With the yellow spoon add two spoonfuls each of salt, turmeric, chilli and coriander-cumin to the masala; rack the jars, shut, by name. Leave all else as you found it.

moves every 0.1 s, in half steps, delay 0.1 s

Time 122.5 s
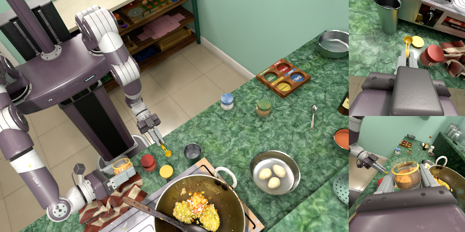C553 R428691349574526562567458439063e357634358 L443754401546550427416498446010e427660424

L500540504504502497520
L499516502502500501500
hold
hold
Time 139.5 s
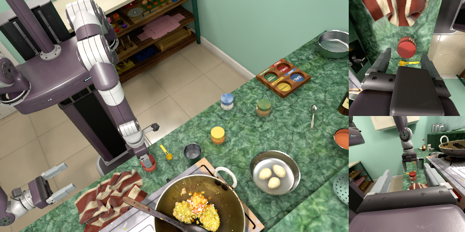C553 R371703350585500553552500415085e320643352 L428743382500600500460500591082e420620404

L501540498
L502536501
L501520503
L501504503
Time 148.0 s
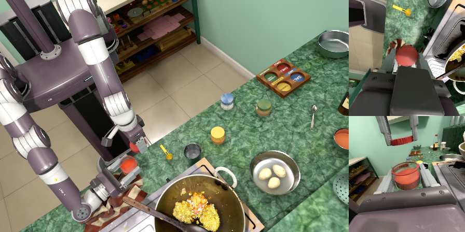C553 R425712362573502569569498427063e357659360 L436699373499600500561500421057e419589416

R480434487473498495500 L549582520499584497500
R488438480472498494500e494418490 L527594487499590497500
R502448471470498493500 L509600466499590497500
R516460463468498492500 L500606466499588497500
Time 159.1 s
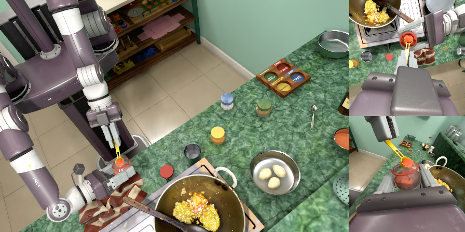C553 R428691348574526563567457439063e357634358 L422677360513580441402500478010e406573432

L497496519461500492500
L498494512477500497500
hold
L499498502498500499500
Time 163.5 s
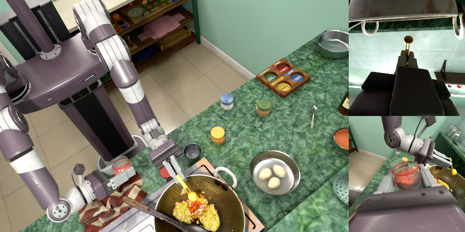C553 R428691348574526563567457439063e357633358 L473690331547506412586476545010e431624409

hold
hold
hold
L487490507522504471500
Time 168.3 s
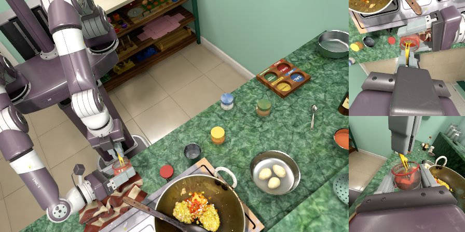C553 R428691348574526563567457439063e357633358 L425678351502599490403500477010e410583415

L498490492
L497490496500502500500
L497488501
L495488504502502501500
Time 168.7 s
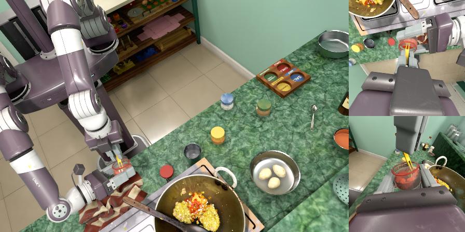C553 R428691348574526563567457439063e357633358 L425676349502599490402500478010e410583414

L495486509
L497486514500500500500
L498486517494498499500
L498488517486500497500
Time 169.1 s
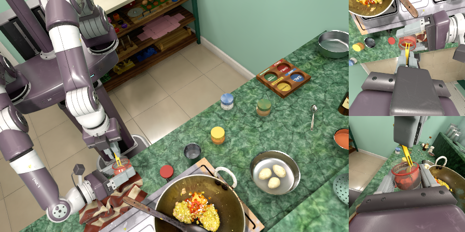C553 R428691348574526563567457439063e357633358 L424673351502599490402500479010e409580417

L495496522472500494500
L494506528459500491500
L494512533447500489500
L494516533440500488500
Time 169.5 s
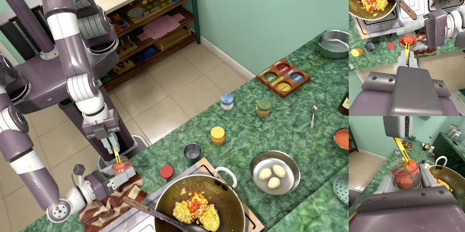C553 R428691348574526563567457439063e357634358 L423674355508594466402500479010e406573429

L494516531439500487500
L496512528443500487500
L496504525451500489500
L496498520461500492500
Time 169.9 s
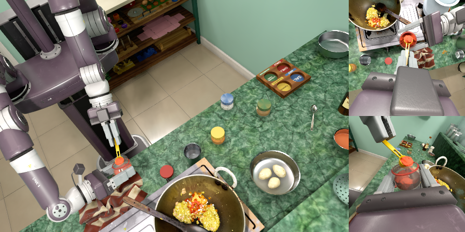C553 R428691348574526563567457439063e357634358 L422677361515573433402500479010e406574433

L496496512477500497500
hold
L499496502498500499500
hold
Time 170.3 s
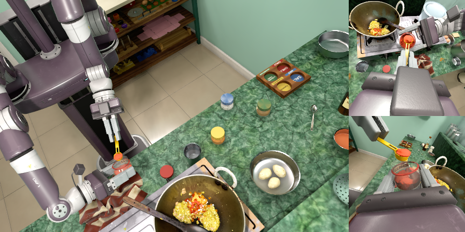C553 R428691348574526563567457439063e357634358 L421677364517559421402500479010e406578433

hold
L500498500
L501496503
L506484510500498500500
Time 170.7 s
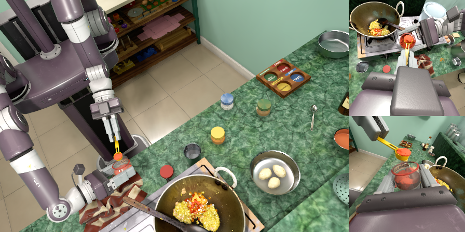C553 R428691348574526563567457439063e357634358 L421677364517559421402500479010e406578433

L517474514500494500500
L549482511500486500500
L580494504498480499500
L594500499498476499500
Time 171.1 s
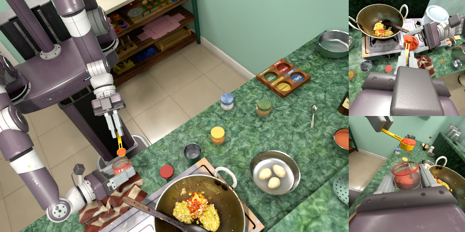C553 R428691348574526562567457439063e357634358 L429674366523558422404500472010e409576436

L599502494500476500500
L594508483499478502500
L584516471496478503500
L570524454494480506500
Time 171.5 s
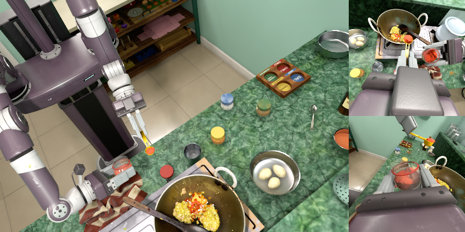C553 R428691348574526562567457439063e357634358 L447675364533558426409499458010e415578433

L558532438493486510500
L549538431493488510500
L543538430490488510500
L534538432483484518500
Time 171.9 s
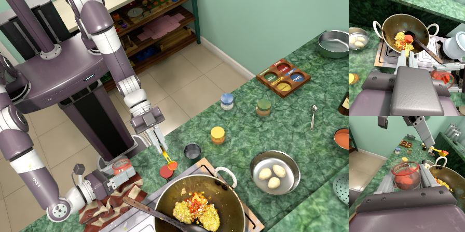C553 R428691348574526562567457439063e357633358 L463683349539557428416490447010e424591421

L527534437473476529500
L511524454461466547500
L496512470448458563500
L489504478441456571500
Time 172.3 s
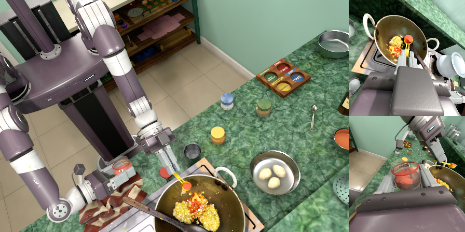C553 R428691348574526562567457439063e357633358 L468690337540550423437455437010e427602414

L490500481440458572500
L495498484441462575500
L499496486441464575500
L504494488440466577500
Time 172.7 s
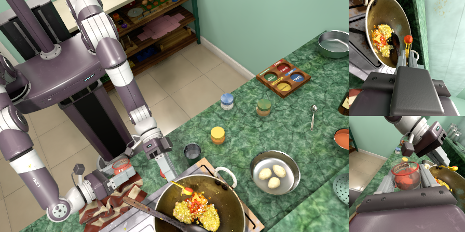C553 R428691348574526562567457439063e357633358 L467690333541538417486413453010e427608412

L507494492440470577500
L509494496439474579500
L514492499439476579500
L517496502441478579500
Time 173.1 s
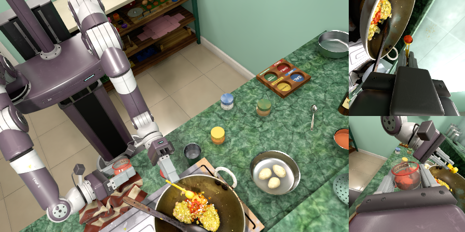C553 R428691348574526562567457439063e357633358 L469689330544522413553415505010e428616410

L518500505441482579500
L515502506444486570500
L512504507454490555500
L508502507474494531500
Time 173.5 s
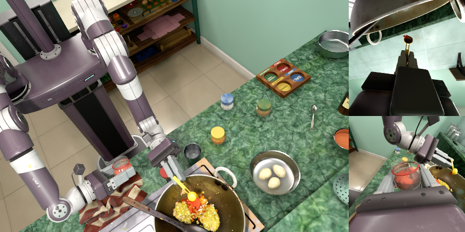C553 R428691348574526562567457439063e357633358 L473690331547508412584465541010e430624410

Re501502498 Le497512505
hold
hold
L499496502500500500500
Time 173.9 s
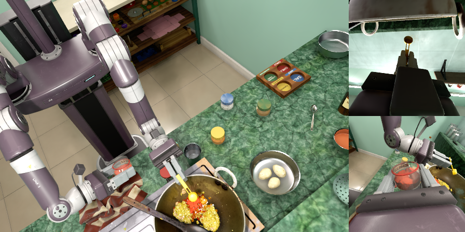C553 R428691348574526562567457439063e357633358 L473690331548506412586476545010e430625410

hold
hold
hold
hold
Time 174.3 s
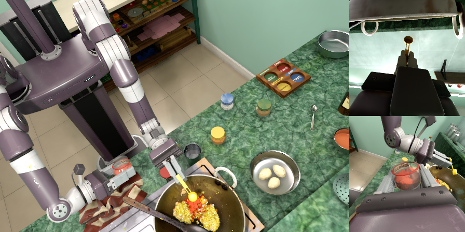C553 R428691348574526563567457439063e357633358 L473690331548506412586476545010e430625410

hold
hold
hold
hold
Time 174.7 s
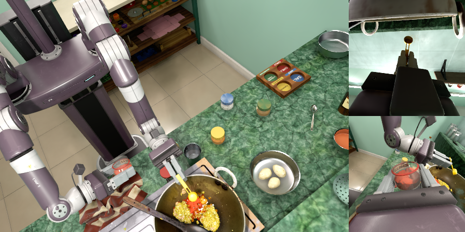C553 R428691348574526563567457439063e357633358 L473690331548506412586476545010e430625410

hold
hold
L485490506523504469500
L475486509549510440500
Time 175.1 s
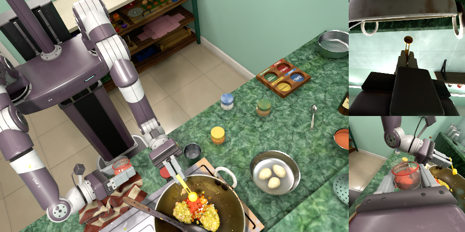C553 R428691348574526563567457439063e357633358 L473690331548506412586476545010e430625410

L468486512561516426500
L466488516563522421500
L471492521564524416500
L474494522564528416500
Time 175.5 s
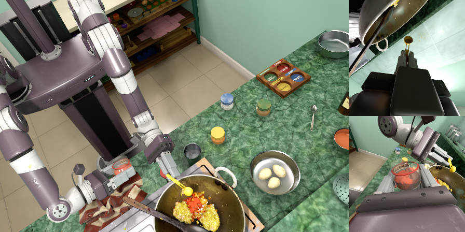C553 R428691348574526563567457439063e357633358 L467688334544520413562422514010e427614412

L479492527563532418500
L480492532558532422500
L482496542547528434500
L481506551538524448500
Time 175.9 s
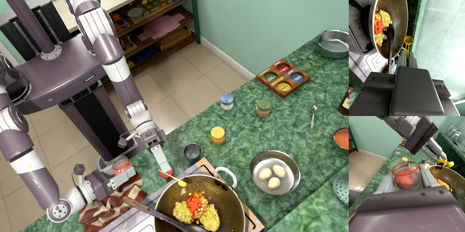C553 R428691348574526563567457439063e357633358 L462686339541535416503407463010e424604416

L479540564530518457500
L476574573524516465500
L475588580521516466500
L476590582521514466500
